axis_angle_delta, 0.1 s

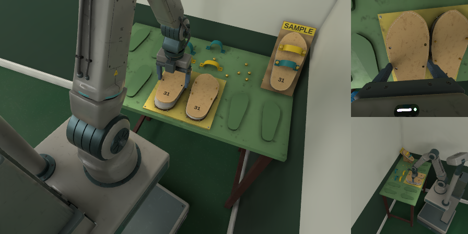R 429 33 66, 0 0 -100, 22 -98 0, 95. Base. Camera -94 -294 700, 50 29 -82, 55 -84 3

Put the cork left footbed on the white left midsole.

position: -0.1 0.6 -0.4; rotation: 0.08 -0.18 0.98 0.4; gripper: 8.5
